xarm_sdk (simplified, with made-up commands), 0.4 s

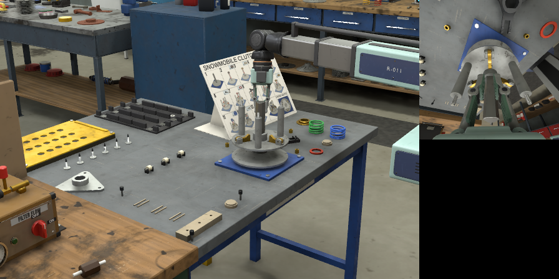R 710 -48 174, -10 18 -98, -87 -50 -1, 17. Base. Camera -333 1516 795, 59 -72 -36, -78 -62 -2
arm.set_servo_cartesian([710.4, -48.4, 174.3, -179.6, 12.0, -60.0])
arm.set_gripper_position(154)
base.move(0.0, 0.0, 0.0)

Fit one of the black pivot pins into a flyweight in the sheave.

arm.set_servo_cartesian([729.5, 4.2, 226.3, -171.5, 6.7, -52.0])
base.move(0.0, 0.2, 0.0)
